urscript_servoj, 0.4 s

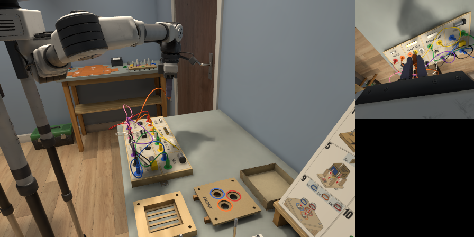R joints 68 107 -86 115 -68 89 58, 649 -61 1006, -9 2 -100, -19 -98 0, 12. Torso joints 655. Base. Camera 455 -869 1285, 25 87 -43, 96 -28 -3
servoj([1.1904, 1.8711, -1.5075, 2.0149, -1.1941, 1.5491, 1.0107])
rq_move(227)
set_torso([0.655])
set_base([0.000, 0.000, 0.0000])

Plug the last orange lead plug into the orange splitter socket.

servoj([1.0630, 1.8411, -1.5906, 1.9586, -1.0095, 1.6813, 0.9616])
rq_move(255)
